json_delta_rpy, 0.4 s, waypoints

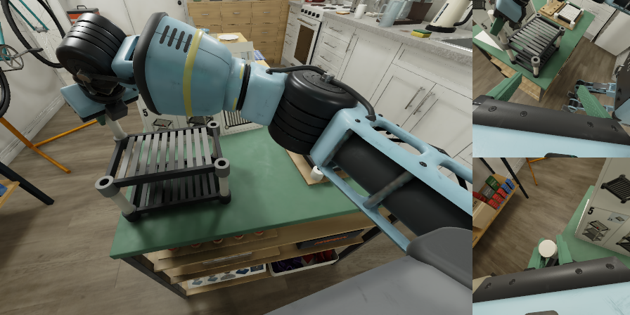R 649 157 199, 53 38 -76, 57 -82 -1, 21. L 398 274 269, 22 -72 -66, -96 -29 -1, 110. Base. Head -17 46. Camera 212 -24 437, 66 -20 -72, -29 -96 0

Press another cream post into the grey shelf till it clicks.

{"right": {"position": {"x": 0.4, "y": -0.8, "z": 1.0}, "rotation": {"roll": -0.3, "pitch": 0.7, "yaw": 0.0}, "grip": 0.42}, "left": {"position": {"x": 1.4, "y": 0.3, "z": -0.2}, "rotation": {"roll": 0.0, "pitch": 0.1, "yaw": 0.0}}, "base": {"forward": 0.1, "left": 0.2, "turn_left": 0.0}}
